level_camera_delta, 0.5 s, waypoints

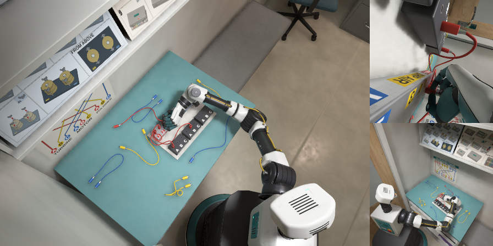R -54 1219 541, -88 47 -10, 12 3 -99, 0, tips 15 37 105, 18 59 109, 7 45 63, -10 43 56, -22 42 51. Base. Camera 1272, 5 91 41, 100 -5 0

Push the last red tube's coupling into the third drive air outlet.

R530485520501500500513t500490501i499510499m500498506r500499504l500499503 B500500500
